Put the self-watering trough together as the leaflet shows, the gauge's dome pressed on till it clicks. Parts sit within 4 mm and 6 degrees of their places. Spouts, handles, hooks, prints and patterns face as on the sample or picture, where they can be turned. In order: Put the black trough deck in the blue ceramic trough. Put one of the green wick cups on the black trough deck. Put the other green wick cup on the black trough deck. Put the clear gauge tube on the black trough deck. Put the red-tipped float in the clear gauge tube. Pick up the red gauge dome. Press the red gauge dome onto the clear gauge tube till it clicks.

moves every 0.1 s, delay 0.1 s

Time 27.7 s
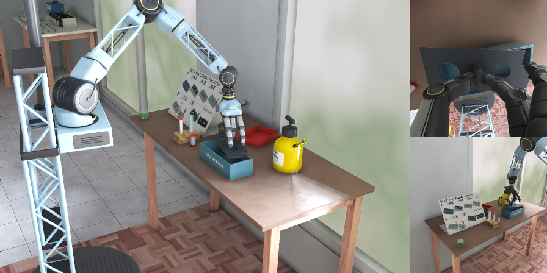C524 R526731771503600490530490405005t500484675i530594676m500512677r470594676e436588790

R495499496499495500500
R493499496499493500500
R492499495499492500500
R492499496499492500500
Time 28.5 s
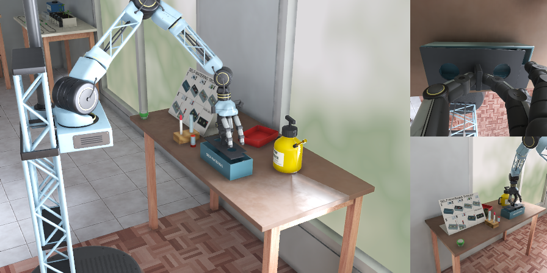C524 R521731768505599488548488413005t500484675i530594676m500512677r470594676e433584787

R499499498
hold
hold
R500504500
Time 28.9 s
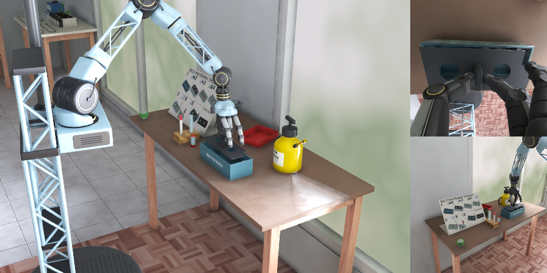C524 R521730767505599489549488414005t500484675i530594676m500512677r470594676e433583787

R499508501
R499513500
R500514499500499500500
R500516499
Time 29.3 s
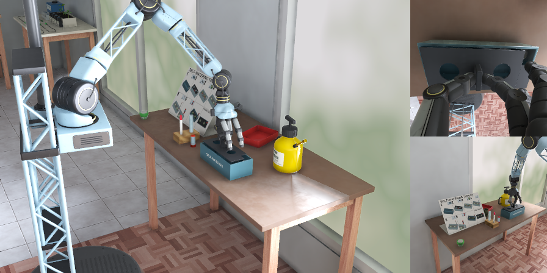C524 R521734767505599489549488414005t500484675i530594676m500512677r470594676e434585788

R500516500
R500517500
R500516500m500468483
R500516500
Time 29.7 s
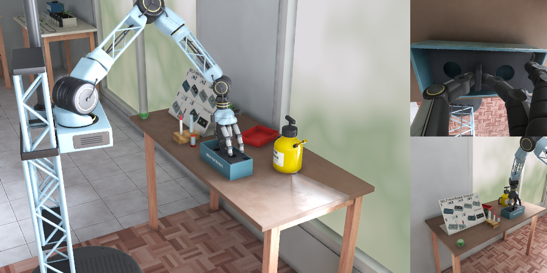C524 R521742767505599488550487414005t500483676i530594676m500512677r470594676e438589789

R499514500m500470484
R499517500t500522490m500468484
R500518500
R500517499
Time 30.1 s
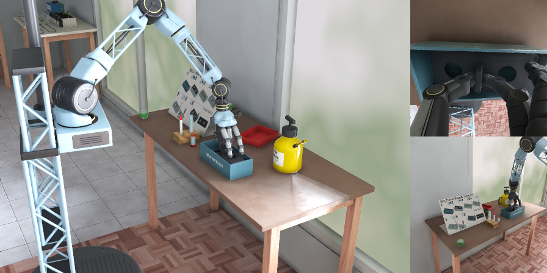C524 R521743767506599489550487414005t500485674i530594676m500513675r470594676e439590789

hold
hold
R500510499
R500502500501500502500
R500490501
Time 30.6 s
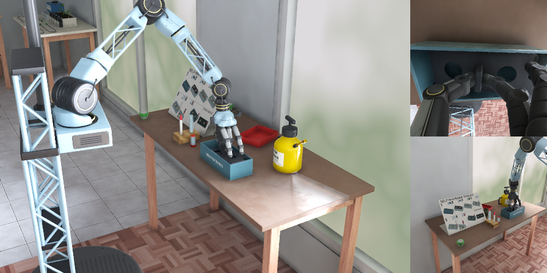C524 R521743767506599489550487414005t500485675i530594676m500513675r470594676e439590789

R500478501500500500500
R500476500
R499483500e492493501
R500493499
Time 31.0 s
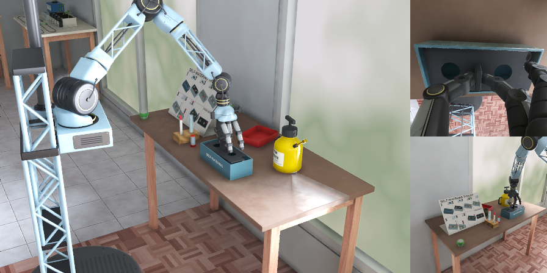C524 R521736768505599489550488414005t500484676i530594676m500512677r470594676e436586787

R500497500
R500499500
hold
hold
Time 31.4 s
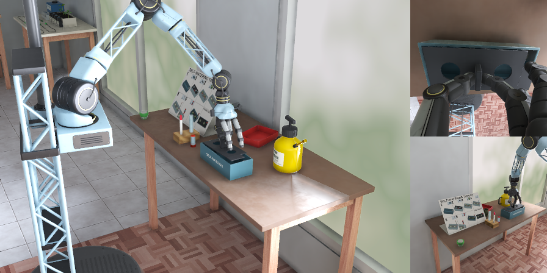C524 R521734768505599489550488414005t500484675i530594676m500512677r470594676e434585788

hold
R499501500
R499504500
R499506500
R500507500
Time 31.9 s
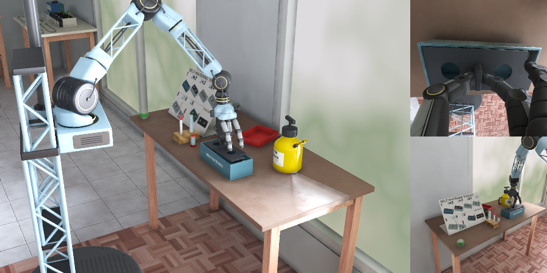C524 R520735768505599489550488414005t500484675i530594676m500512677r470594676e435585788

R500508500
R500508500
R500507500
Rm500467482
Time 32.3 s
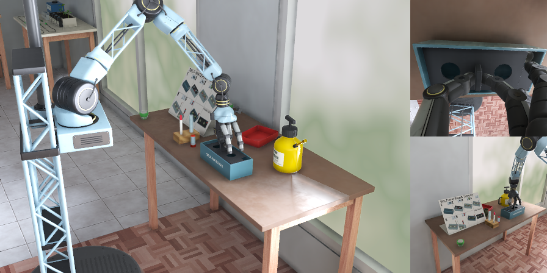C524 R520739768505599489550488414005t500484675i530594676m500512677r470594676e436587789

hold
hold
hold
R500503500501500500500
R500506499502500501500
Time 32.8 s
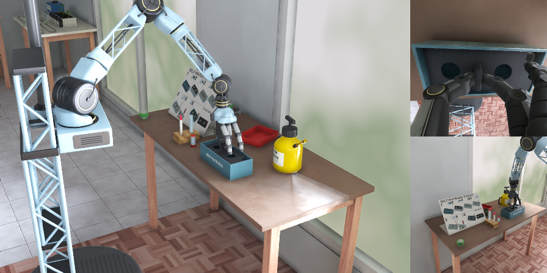C524 R520739768505599489550488414005t500484675i530594676m500512677r470594676e437588789

R501510498503500501500
R501512497503500501500
R500513498503501501500
R500512499
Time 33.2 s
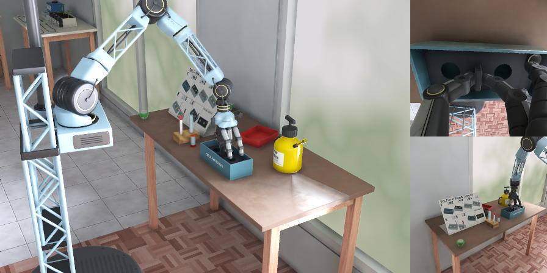C524 R521744767503600493550492414005t500484675i530594676m500512677r470594676e441589786

R500508500
R499505500
R500502500
hold
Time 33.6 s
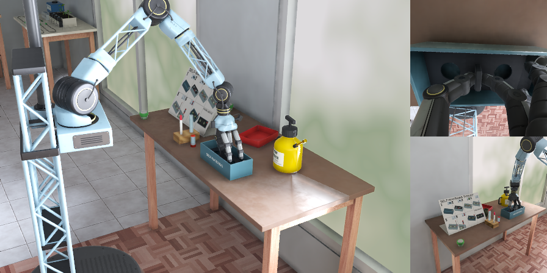C524 R520747767503600494550493413005t500484675i530594676m500512677r470594676e444591785

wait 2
Rt500511496m500482492
R500500500t500501500m500499500
R500499500t500499500m500501500
R500499500
R500499499t500499499m500500499
R500497499t500499499i500502499m500500499r500502499
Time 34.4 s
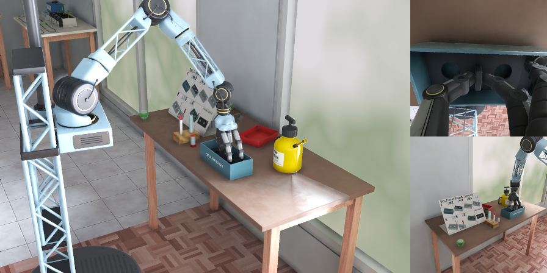C524 R521747767503600494549493413009t500482676i530594676m500515678r470594676e444590785

R500492500t500495500i500506498m500505500r500506498
R500486500t500490500i500518491m500510500r500517491
R498481501t500488500i500520489m500513500r500520489
R494479503t500488500i500518488m500512500r500519488
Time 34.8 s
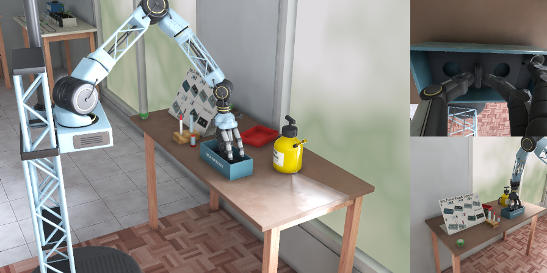C524 R521744767503600494549493413018t500478676i530601673m500519678r470601673e442588784

R484482508t500488500i500514489m500512500r500514490
R473487514500499500500t500488500i500510492m500511500r500509492
R462491520500498500500t500488500m500512500r500506495
R455494524500498500500t500488500i500503497m500512500e465485511
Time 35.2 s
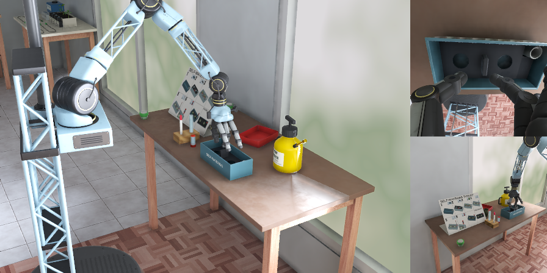C524 R514736771503600494550493414046t500464676i530621660m500533678r470621660e434582785

R452496527500497501500t500488500i500501499m500512500
R453496530500496501500i500501499
R454495530500496501500
R455495531500496500500
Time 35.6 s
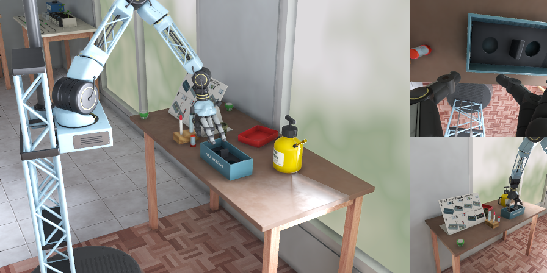C524 R495734782504600495554494416072t500451676i530624657m500547678r470625657e419575788

R455496533500496501500
R456496535500496501500
R458496536500496501500
R459495537500496501500
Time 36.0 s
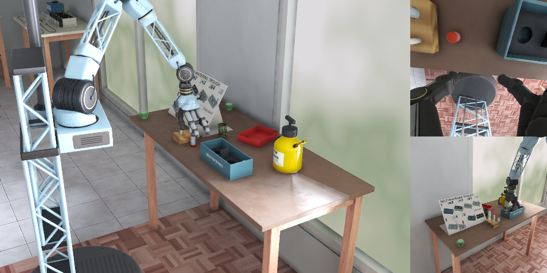C524 R476732796504600495558494419076t500449676i530625657m500548678r470624657e404570791

R460495538500496501500e464497508
R461495539501496500500e465499508
R463495541501496500500e467500507
R465495542500496501500e470502507
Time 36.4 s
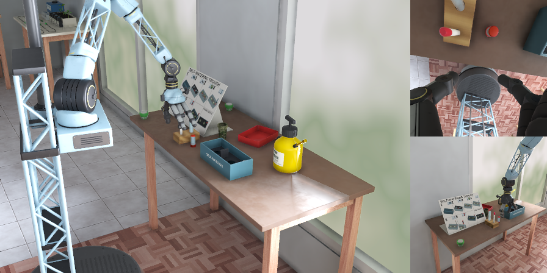C524 R458730812504600495563494423076t500449676i530625657m500548678r470624657e388569794

R466496543500496501500e472504508
R467496544501495501500e473505508
R468495545501495501500e474506508
R470495546501496501500
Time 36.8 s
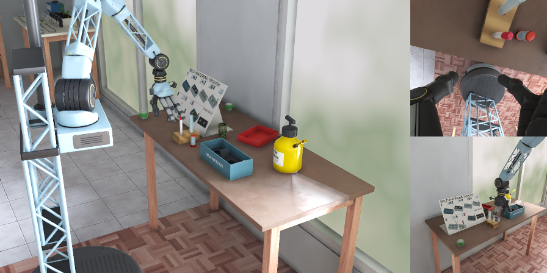C524 R444728831504600496568494427076t500449676i530625657m500548678r470624657e375571798

R472496548501496500500
R473497548501496500500
R475497549501496501500
R477499550500496501500
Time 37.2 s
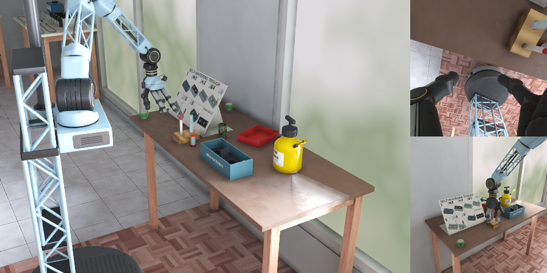C524 R431726851504600497572495431076t500449676i530625657m500548678r470624657e365575802

R479500551501496501500
R479502551501496500500e488522517
R482504550501496500500e490525518
R483507550501496500500e494527519
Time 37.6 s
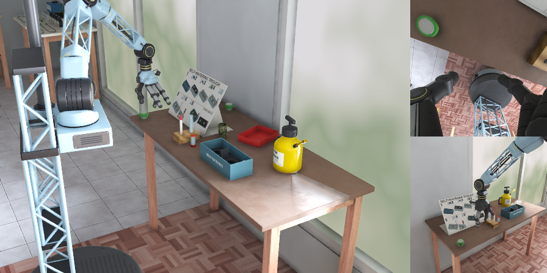C524 R422726873503600497576495435076t500449676i530625657m500548678r470624657e360583809

R487510547501496501500e499527518
R489512542501496501500
R491515538
R492518534502498500500
